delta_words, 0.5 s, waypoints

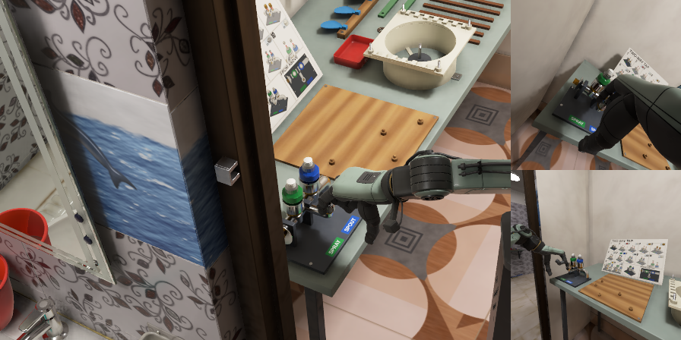R 49 1266 1171, -18 97 14, -79 -23 58, 64, tips 20 -1 149, 20 110 151, 8 53 89, -13 48 80. Camera 1347, -7 68 73, 99 10 0

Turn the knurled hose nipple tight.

R right 28 down 1 away 32 tipaway 0 open 3t500500500i499505499m500500500r500500500
